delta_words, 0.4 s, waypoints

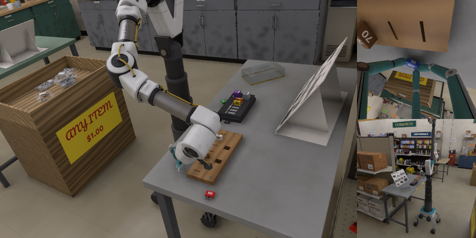R -108 736 825, -30 74 61, -91 -3 -41, 18, tips 0 -30 200, 3 6 202, -9 4 200. Base. Camera 1636, -8 55 83, 99 15 0

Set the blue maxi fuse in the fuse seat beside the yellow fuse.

R right 50 up 43 away 53 tipaway 9 ccw 14 tipright 22 close 15t500518496i493478493m501501500 B500501500
